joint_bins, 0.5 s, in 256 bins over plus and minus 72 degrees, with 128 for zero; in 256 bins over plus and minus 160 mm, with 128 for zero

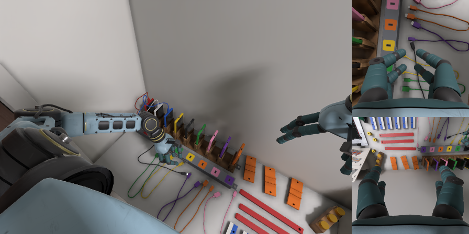R joints 94 36 -80 102 -84 101 157, 453 -109 427, 0 0 -100, 0 100 0, 112, tips 19 -66 131, 19 66 131, -19 66 131, -19 -66 131. L joints 12 63 -47 101 85 -50 23, 371 230 99, 5 -50 -86, -99 -12 1, 18, tips 19 18 131, 19 -16 130, -19 -16 130, -19 16 130. Torso joints 878. Base. Camera 116 45 772, 52 36 -78, 57 -82 0

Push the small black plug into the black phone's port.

128 128 128 128 128 128 128 255 128 128 128 128 128 128 128 128 128 128 128 128 97 98 157 93 193 127 50 50 128 128 128 128 128 128 128 128 128 128 128 128 128 128 128 128
